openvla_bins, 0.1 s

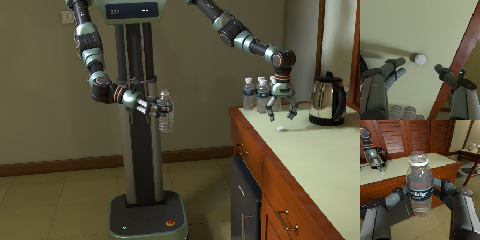R -54 -39 1496, 95 29 -14, -23 33 -91, 44, tips 0 -30 145, 12 30 146, -12 31 146. L 412 -15 1759, 4 94 33, -97 12 -22, 60, tips 0 39 146, 12 -38 147, -12 -38 147. Camera 642, -4 -94 -33

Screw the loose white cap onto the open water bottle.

128 128 128 128 128 128 59 128 128 128 128 128 128 128 128 128 128 128 128 128 128 128 122 128 128 128 128 128 128 128 128 128
